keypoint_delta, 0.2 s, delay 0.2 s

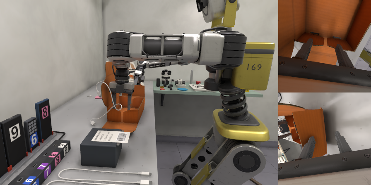R -28 254 1145, -24 76 -61, 0 63 78, 53. L -78 270 834, -1 100 0, 98 1 -18, 61. Base. Camera 354, 1 23 97, 100 -2 0

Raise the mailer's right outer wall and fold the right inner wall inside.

R482500433490501504483497507 L498509499507499499498500501 B500500500
